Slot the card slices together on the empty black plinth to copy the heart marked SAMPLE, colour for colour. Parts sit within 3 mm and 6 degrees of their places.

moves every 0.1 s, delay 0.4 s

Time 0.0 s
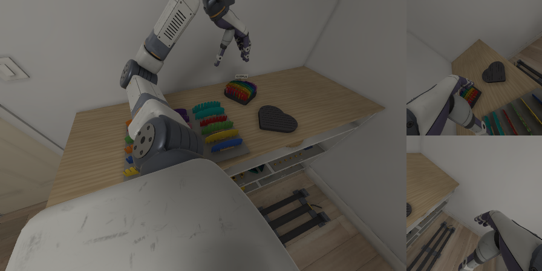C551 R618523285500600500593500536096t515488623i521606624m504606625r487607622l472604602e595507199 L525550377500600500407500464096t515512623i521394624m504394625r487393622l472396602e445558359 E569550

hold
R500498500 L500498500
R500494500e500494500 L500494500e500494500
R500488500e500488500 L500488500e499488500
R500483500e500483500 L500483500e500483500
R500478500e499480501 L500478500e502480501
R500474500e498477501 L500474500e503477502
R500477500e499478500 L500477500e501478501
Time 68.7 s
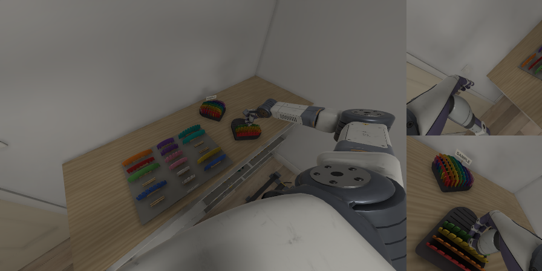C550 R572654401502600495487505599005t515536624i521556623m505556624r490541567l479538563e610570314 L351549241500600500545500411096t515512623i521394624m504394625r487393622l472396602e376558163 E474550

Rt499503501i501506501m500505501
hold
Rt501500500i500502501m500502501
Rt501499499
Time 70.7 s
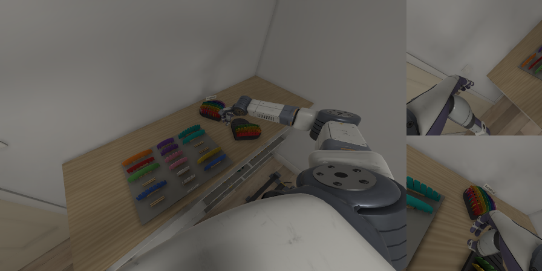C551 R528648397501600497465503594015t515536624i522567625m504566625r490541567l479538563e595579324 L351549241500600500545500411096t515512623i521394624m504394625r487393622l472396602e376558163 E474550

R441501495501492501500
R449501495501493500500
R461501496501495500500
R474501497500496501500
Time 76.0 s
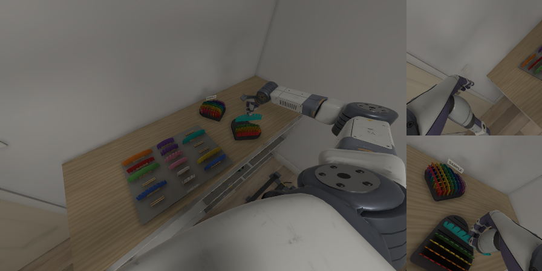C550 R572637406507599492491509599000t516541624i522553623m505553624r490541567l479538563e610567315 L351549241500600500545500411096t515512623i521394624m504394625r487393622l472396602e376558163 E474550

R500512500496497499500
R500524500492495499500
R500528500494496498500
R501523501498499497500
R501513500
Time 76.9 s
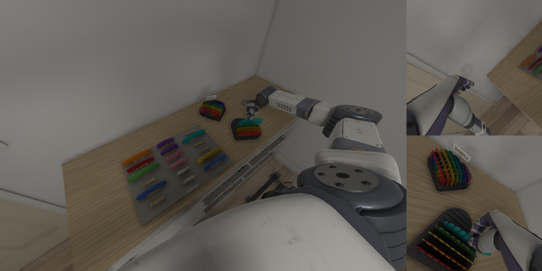C551 R574648406512598484488517598000t516541624i522553623m505553624r490541567l479538563e605572318 L351549241500600500545500411096t515512623i521394624m504394625r487393622l472396602e376558163 E474550

R500503501
R500505501
R499504501
R497502501
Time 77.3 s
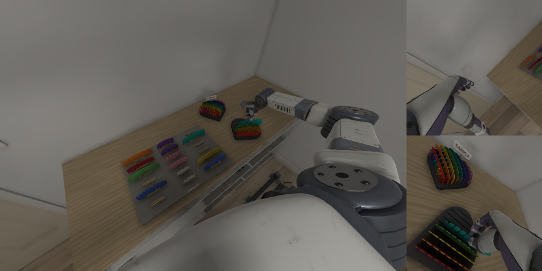C550 R574649406512598484488517598000t516541624i522553623m505553624r490541567l479538563e605572319 L351549241500600500545500411096t515512623i521394624m504394625r487393622l472396602e376558163 E474550

R496501501501499500500
R496500501
R496500500501500500500
R496500500502500500500
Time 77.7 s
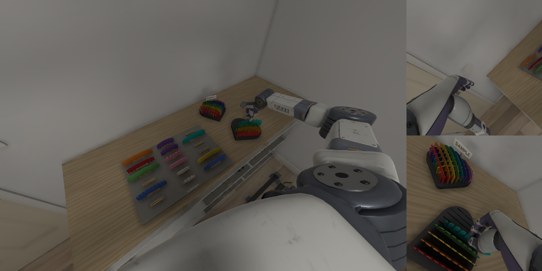C550 R573650406512598484488517598000t516541624i522553623m505552624r490541567l479538563e604573319 L351549241500600500545500411096t515512623i521394624m504394625r487393622l472396602e376558163 E474550

R496500499503500500500e502497499
R497500499503500500500e502496499
R497500498502499501500
R497502496502499502500
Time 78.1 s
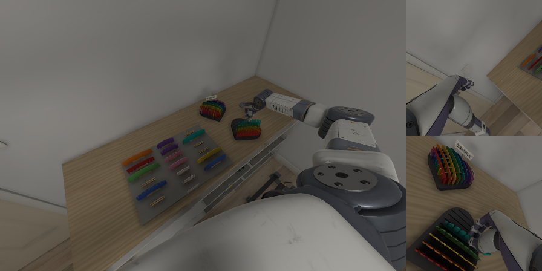C551 R571650407512598487487515598000t516541624i522553623m505552624r490541567l479538563e604573319 L351549241500600500545500411096t515512623i521394624m504394625r487393622l472396602e376558163 E474550

R497502497502500503500
R498502499501500503500
R500503499500500504500
R501504500500500505500
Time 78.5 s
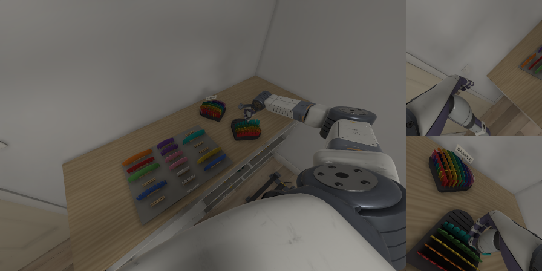C550 R570651406511599490486512598000t516541624i522553623m505552624r490541567l479538563e605572318 L351550241500600500545500411096t515512623i521394624m504394625r487393622l472396602e376558163 E474550

R503504500500500506500t500503498i499492496m499500499
R503504500499500506500t500506496
R503504500499500504500
R503503501499500503500t501510495i499492496m499499499
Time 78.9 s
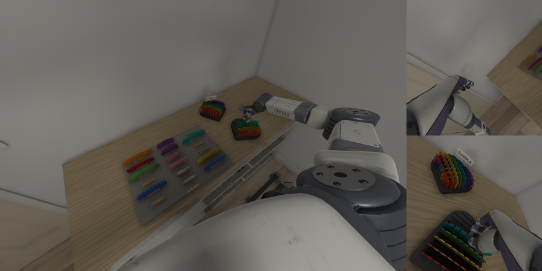C550 R570652405506599491486510598000t516541624i522553623m505552624r490541567l479538563e606572317 L351550241500600500545500411096t515512623i521394624m504394625r487393622l472396602e376558163 E474550

R502503501t501514495
R502503501t501513496m499498500
hold
R501502500
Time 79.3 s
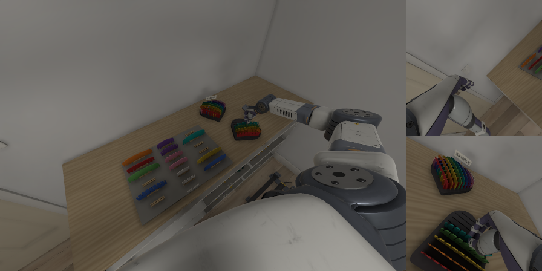C550 R571654406499599490485510598000t515539623i521552622m504553623r490541567l479538563e607573317 L351550241500600500545500411096t515512623i521394624m504394625r487393622l472396602e376558163 E474550

R500502500
R500502500
hold
hold
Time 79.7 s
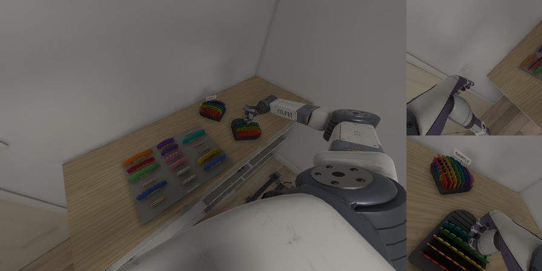C550 R571655406498599490485510598000t515540623i521553622m503553624r490541567l479538563e606573317 L351550241500600500545500411096t515512623i521394624m504394625r487393622l472396602e376558163 E474550

Rt500498500i500504500m500504500
Rt500497500i499504500
Rt500496500i499504500m501504500
Ri499504500m500504500
Rt500499500i500505500m500504499
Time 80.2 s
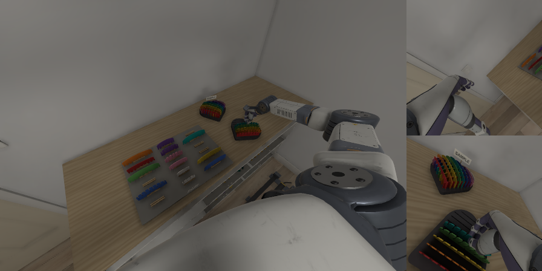C550 R571655406498599490485510598000t515539623i521554622m503554624r490541567l479538563e606573317 L351550241500600500545500411096t515512623i521394624m504394625r487393622l472396602e376558163 E474550

R500500500i501507502m500505500
Rt500501501i501506502m500506501
Rt500500501m500506502
Ri500502502
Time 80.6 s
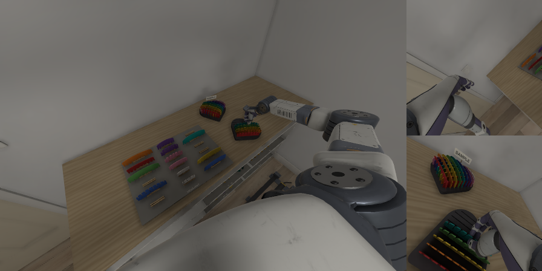C551 R571655406498599490485510598007t515536623i520559622m503558623r490541567l479538563e606573317 L351550241500600500545500411096t515512623i521394624m504394625r487393622l472396602e376558163 E474550

Ri500502501
Rm501501500
hold
R500499500
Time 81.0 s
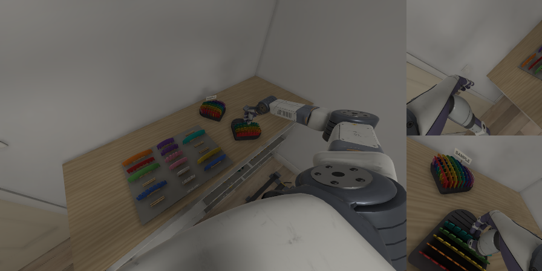C550 R571655406498599490485510598014t515536624i521566625m504566625r490541567l479538563e606573317 L351550241500600500545500411096t515512623i521394624m504394625r487393622l472396602e376558163 E474550

R500492500
R498485498
R488483490500499500500
R476485481501497500500
R463491471501496500500
R454497463501495500500
